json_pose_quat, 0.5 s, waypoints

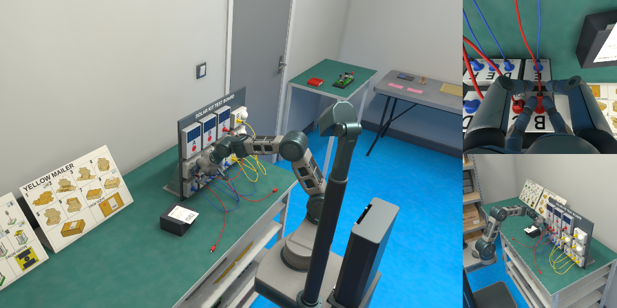R 642 -64 172, 60 2 -80, 54 73 42, 27, tips 0 -28 157, 28 0 158, 0 18 158, -18 0 158. Base. Camera -319 1044 1214, 49 -69 -53, -80 -60 4
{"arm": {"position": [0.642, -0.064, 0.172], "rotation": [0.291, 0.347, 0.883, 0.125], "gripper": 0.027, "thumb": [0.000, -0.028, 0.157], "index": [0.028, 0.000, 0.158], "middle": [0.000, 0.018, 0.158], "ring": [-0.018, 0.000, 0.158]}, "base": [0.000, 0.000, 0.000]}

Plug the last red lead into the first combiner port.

{"arm": {"position": [0.652, -0.064, 0.182], "rotation": [0.336, 0.343, 0.865, 0.145], "gripper": 0.013, "thumb": [0.000, -0.029, 0.157], "middle": [0.000, 0.005, 0.153], "ring": [-0.005, 0.000, 0.153]}}
